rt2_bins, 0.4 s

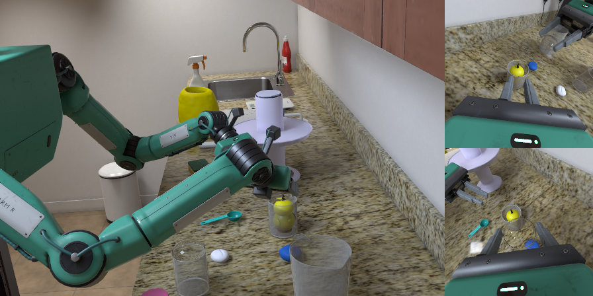R 723 55 175, 18 75 -64, 97 -24 0, 74. L 648 225 150, 67 -56 -49, -64 -77 0, 24. Base. Camera 853 -1050 687, -21 92 -34, 98 20 -8

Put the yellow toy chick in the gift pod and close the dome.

0 127 184 118 128 128 128 106 120 135 126 128 127 129 200 128 128 128
